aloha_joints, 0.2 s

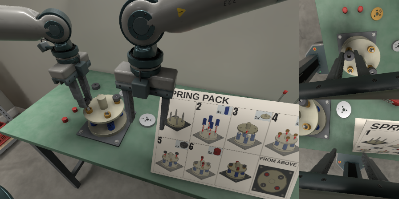R joints 127 1 -100 111 -57 71 -79, 386 113 207, 0 0 -100, 0 -100 0, 80. L joints -36 116 44 126 110 -82 146, 445 374 163, 0 0 -100, 100 8 0, 31. Torso joints 640. Base. Head 17 41. Camera 135 28 523, 72 22 -66, 29 -96 0
[-0.622, 2.021, 0.764, 2.205, 1.917, -1.430, 2.554, 0.24, 2.225, 0.014, -1.741, 1.930, -0.988, 1.231, -1.387, 0.63, 0.640, 0.000, 0.000, 0.000, 0.298, 0.721]

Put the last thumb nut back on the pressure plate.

[-0.635, 2.020, 0.755, 2.215, 1.899, -1.413, 2.561, 0.16, 2.225, 0.013, -1.741, 1.930, -0.988, 1.231, -1.388, 0.63, 0.640, 0.000, 0.000, 0.000, 0.297, 0.720]
